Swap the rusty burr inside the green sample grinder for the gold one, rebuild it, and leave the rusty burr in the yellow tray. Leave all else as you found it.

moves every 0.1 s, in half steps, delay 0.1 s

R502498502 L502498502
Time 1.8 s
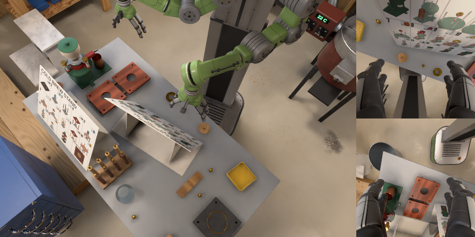C565 R446738488500600500591500458126t518426647i518574647m482574647r482426647e519700480 L517738377500600500409500542126t518574647i518426647m482426647r482574647e580690420

R504494502 L504494500
R504480500e500482500 L504480500e500482500
R502462500e500466500 L504462500e500466500
R502450502e500454500 L502450502e500456500
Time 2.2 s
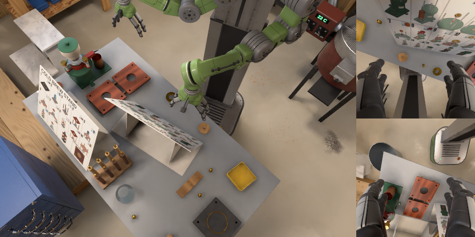C565 R446734488500600500591500459126t518426647i518574647m482574647r482426647e519696480 L517733377500600500409500542126t518574647i518426647m482426647r482574647e580687420

R504450502e500452500 L502452502e500454500
R504456500e500456500 L502456502e500456500
R502470500e500468500 L502470500e502464500
R502486500 L502486500
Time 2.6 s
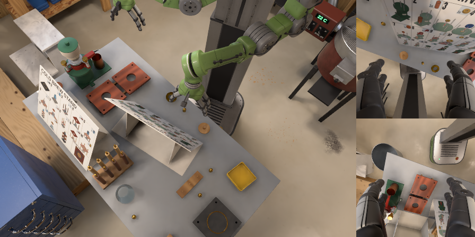C565 R446725488500600500591500458126t518426647i518574647m482574647r482426647e519687480 L517725377500600500409500542126t518574647i518426647m482426647r482574647e580677419

hold
hold
hold
R502498498 L508498501
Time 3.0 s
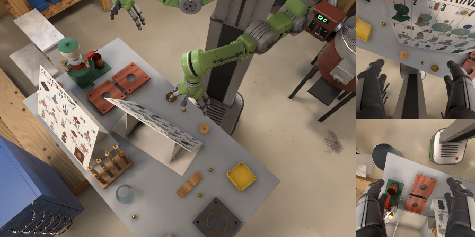C565 R446725488500600500591500458126t518426647i518574647m482574647r482426647e519687480 L517724377500600500409500542126t518574647i518426647m482426647r482574647e580677419

R498496482t500506500i500495500m500495500r500505500 L523498490
R494496459t500510500 L543496476
R489494433t500504500 L566494461
R487492414t500502500i500496500m500496500r500504500 L583492450
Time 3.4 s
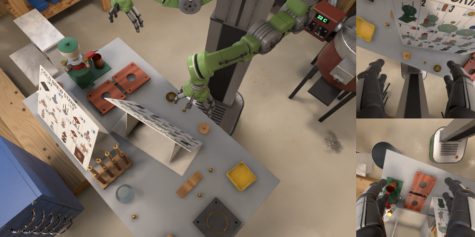C565 R445724482500600500591500458119t518434647i518569647m482569647r482431647e518687480 L523724373500600500409500542126t518574647i518426647m482426647r482574647e582677420

R484492404t500501500i500496500m500496500r500504500 L592492447
R482492400i500496500m500496500r500504500 L594494445
R482492400i500500499m500500499r500500499 L596494445
R482492400t500509502i500484503m500484503r500516503 L594492445
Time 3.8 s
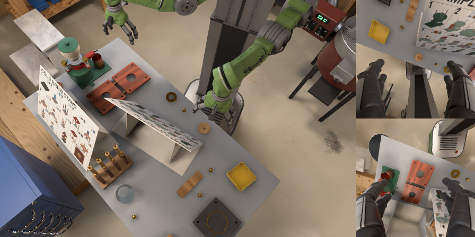C565 R441723461500600501591500458113t518435647i518564647m482564647r482436647e511687479 L542723361499600500409499542126t518574647i518426647m482426647r482574647e591676419

R480492399t500500499i500499500m500499500r500501500 L594492445
R480492399t500507501i500487502m500487502r500513502 L594492443
R482492402t500496499i500507498m500507498r500493498e458488462 L594492443
R482492400 L594492445
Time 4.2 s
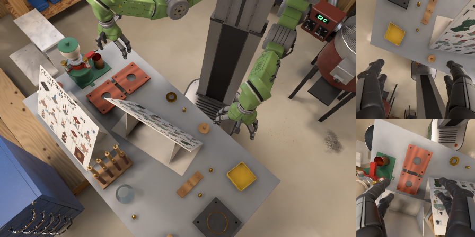C565 R436722437501600501591500458099t518440648i518556648m482556648r482444648e499685470 L565721348499600500409499542126t518574647i518426647m482426647r482574647e597676415

R482492400t500496499e459478452 L596494445e517512468
R482492402e461474450 L594494445e518516462
R480490399e459476446 L592492447
R480490399e458480439 L585492450
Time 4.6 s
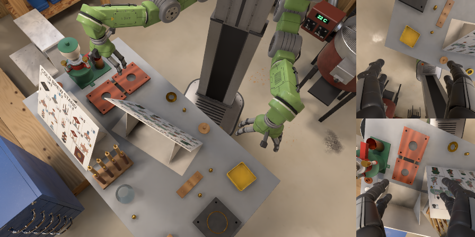C565 R431720415501600501591500458111t518436647i518564647m482564647r482436647e490680458 L584719336499600500409499542126t518574647i518426647m482426647r482574647e602677408

R481492406 L568494463
R483492412 L547494475
R485492432 L525496489
R491494455
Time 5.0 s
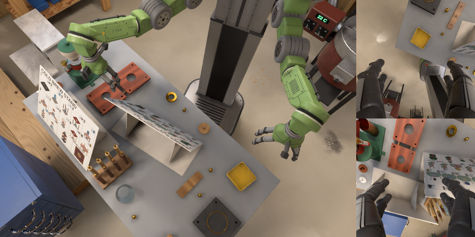C565 R427719396501600501591500458111t518436647i518564647m482564647r482436647e482676446 L595719329500600500409500542126t518574647i518426647m482426647r482574647e604675404

R496496479
hold
R502498502498500502500
hold
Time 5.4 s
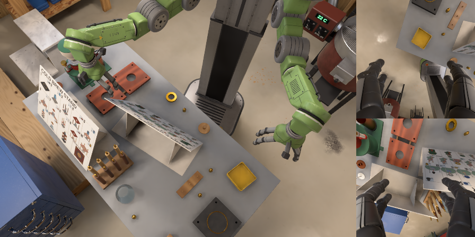C565 R427719393500600500591500458111t518436647i518564647m482564647r482436647e481676444 L595719329500600500409500542126t518574647i518426647m482426647r482574647e604675404

hold
hold
R500498502 B501498496
B504492484
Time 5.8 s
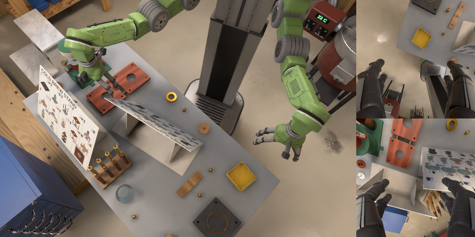C565 R427719393500600500591500458111t518436647i518564647m482564647r482436647e481676444 L595719329500600500409500542126t518574647i518426647m482426647r482574647e604675404

B508484468
B511477452
B514471440
B515467433
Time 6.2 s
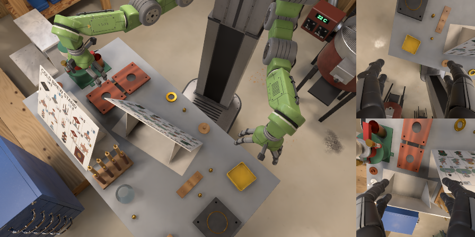C565 R407718413499600500585501447111t518436647i518564647m482564647r482436647e467676457 L565719327500600500415500553126t518574647i518426647m482426647r482574647e584675400

B516466432
B515468436
B513473444
B509479456
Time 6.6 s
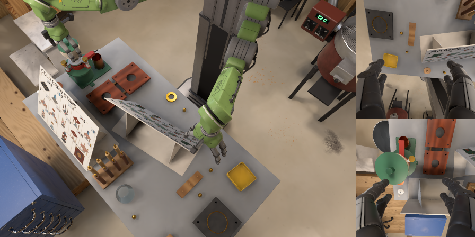C565 R381720446500600500573500432111t518436647i518564647m482564647r482436647e450676478 L520719332501600500427501568126t518574647i518426647m482426647r482574647e554675400

B506487472
hold
hold
hold
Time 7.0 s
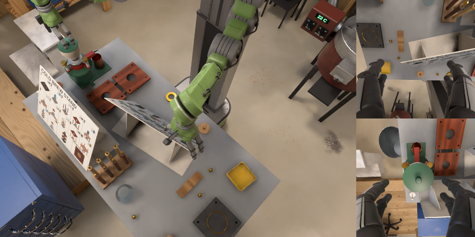C565 R376719456500600500569500428111t518436647i518564647m482564647r482436647e447676484 L510718335501600500431501572126t518574647i518426647m482426647r482574647e546675401

L502500498
hold
hold
hold
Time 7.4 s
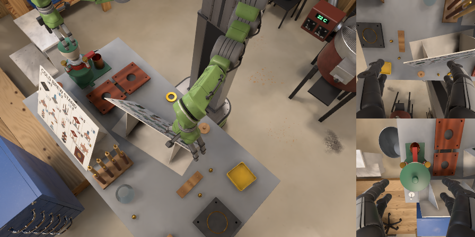C565 R378719455500600500570500428111t518436647i518564647m482564647r482436647e446676483 L511719334500600500430500572126t518574647i518426647m482426647r482574647e547675400

hold
hold
hold
R512512501t500505500i500497500m500497500r500503500
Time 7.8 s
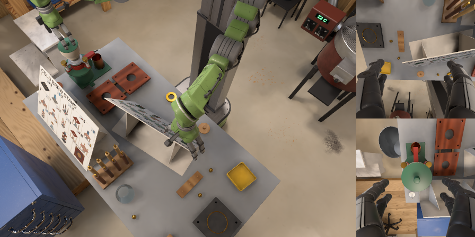C565 R377719455500600500569500428111t518436647i518564647m482564647r482436647e446676483 L511719335500600500430500572126t518574647i518426647m482426647r482574647e547675401

R518530506i500495501m500495501r500505501
R514546505t500513501i500484502m500484502r500516502
R506554505t500501500i500497500m500497500r500503500
R502556502t500506501i500488501m500488501r500512501
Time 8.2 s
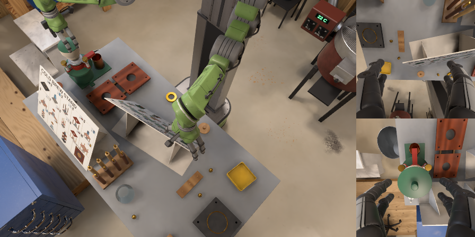C565 R379728456500600500570500428091t518446647i518554648m482554648r482446648e449682484 L511719334500600500430500572126t518574647i518426647m482426647r482574647e547675401

R502552500t500494500i500505499m500505499r500495499
R502542500t500497499i500505499m500505499r500495499
R502528500t500496499
R502512502
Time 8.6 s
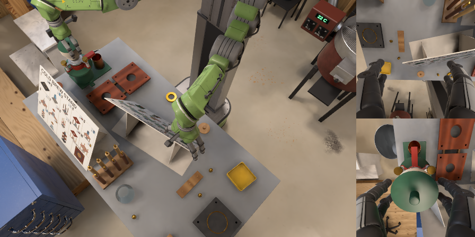C565 R379737456500600500569500428100t518441647i518558647m482558647r482442647e450687485 L511719334500600500430500572126t518574647i518426647m482426647r482574647e547675401

hold
R504500502
Rt500506500i500498500m500498500r500502500
Rt500512500i500492500m500492500r500508500
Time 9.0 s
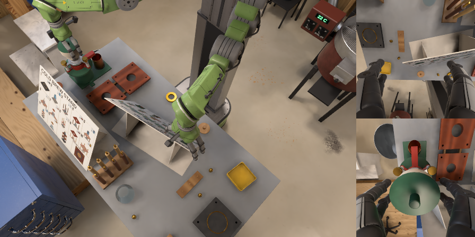C565 R379738456500600500569500428100t518442647i518559647m482559647r482441647e450687485 L511719334500600500430500572126t518574647i518426647m482426647r482574647e547675401

Rt500513500i500488500m500488500r500512500
Ri500488500m500488500r500512500
Rt500492500i500488500m500488500r500512500
Ri500501500m500501500r500512500
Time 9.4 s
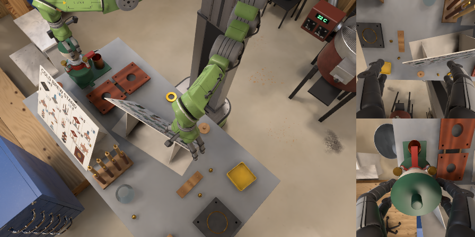C565 R379738456500600500569500428080t518453647i518549647m482549647r482452647e450687485 L511719334500600500430500572126t518574647i518426647m482426647r482574647e547675401

Rt500498500i500493500m500493500r500508500
Rt500514500i500479498m500479498r500522498
Rt500525499i500465494m500464494r500533494
Rt500522498i500464493m500464493r500537493
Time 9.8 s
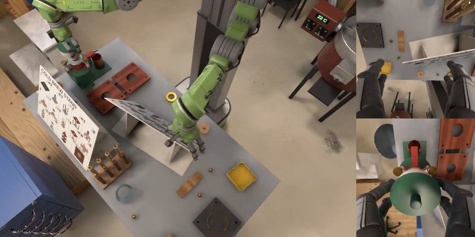C565 R379738456500600500569500428077t519452647i518545647m482546647r482452647e450687485 L511719334500600500430500572126t518574647i518426647m482426647r482574647e547675401

Rr500538492
hold
hold
Rr500538493
Rr500537493
hold
hold
hold
R504496502
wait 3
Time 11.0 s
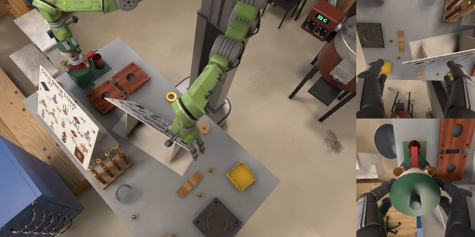C565 R379738456500600500570500428075t519453647i518545646m482545646r482452647e450687485 L511719334500600500430500572126t518574647i518426647m482426647r482574647e547675401

R502474500
R506450501
R521432494
R544434486
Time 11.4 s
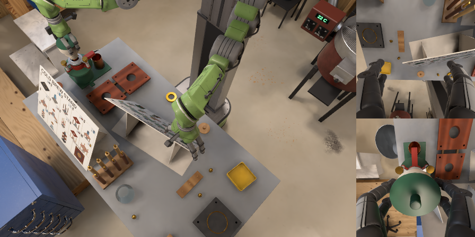C565 R381729455500600500569500428075t519453647i518545646m482545646r482452647e451684485 L511719334500600500430500572126t518574647i518426647m482426647r482574647e547675401

R571462475
R592500467
R602522464
R602530464
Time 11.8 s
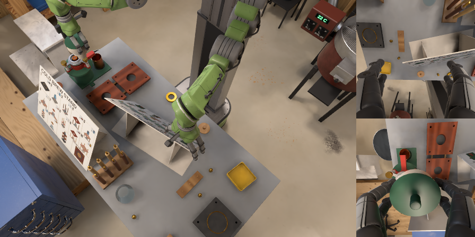C565 R395726450499600500569501428075t519453647i518545646m482545646r482452647e459685485 L511719334500600500430500572126t518574647i518426647m482426647r482574647e547675401

R598538466
R594544465
R594548467
R594548467
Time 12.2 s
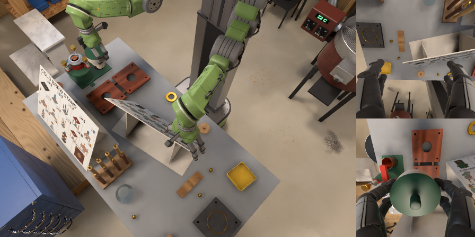C565 R418736441499600500569501428075t519453647i518545646m482545646r482452647e476695488 L511719334500600500430500572126t518574647i518426647m482426647r482574647e546675400

R594548467e547528517
R594548467i501466493r501538492
R594546467
R594546467498498498500
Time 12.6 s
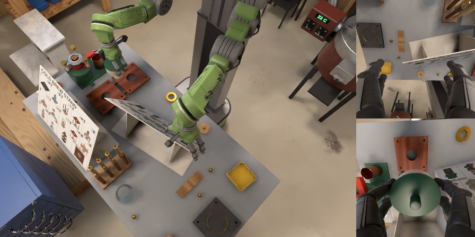C565 R438746433499600501569501428075t519453647i518545646m482545646r482452647e486701492 L511719334500600500430500572126t518574647i518426647m482426647r482574647e546675400

R592546469i501466493m501466493r501537493
R592546469
R592546467
R588550469
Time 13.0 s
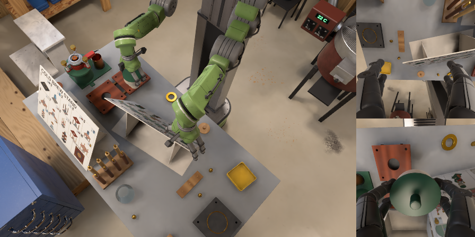C565 R456755427499600501570501429075t519453647i518545646m482545646r482452647e490705494 L511719334500600500430500572126t518574647i518426647m482426647r482574647e546675400

R575560473
R556570482
R531566491
R510556497
